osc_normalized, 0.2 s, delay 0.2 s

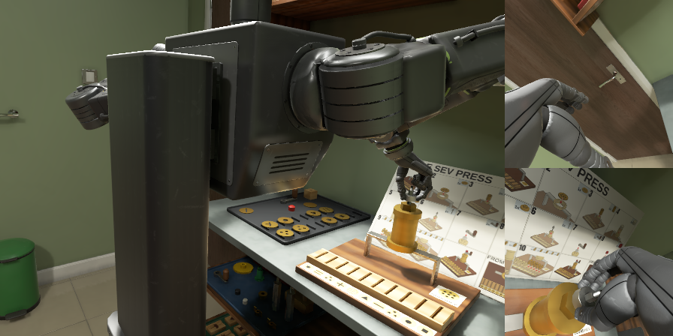R 506 -78 1062, 0 0 -100, 82 -57 1, 19, tips 9 23 104, 21 53 105, 6 56 105, -9 36 47, -18 35 43. L 294 610 1240, 31 14 -94, -85 -40 -34, 81, tips 13 10 103, 18 -89 104, 3 -90 105, -11 -90 102, -24 -88 86. Base. Camera -290 -459 1304, 60 76 -24, 79 -61 6

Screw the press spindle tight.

[0.000, -0.002, 0.000, 0.000, 0.000, 0.000, 0.48, -0.033, -0.085, 0.019, 0.006, 0.038, 0.013, 0.006, 0.044, 0.013, 0.000, 0.000, 0.000, 0.000, 0.000, 0.000, -0.001, -0.002, 0.001, 0.000, 0.000, 0.000, -1.00, 0.000, 0.000, 0.000, 0.000, 0.000, 0.000, 0.000, 0.000, 0.000, 0.000, 0.000, 0.000, 0.000, 0.000, 0.000, 0.000, 0.000, 0.000]
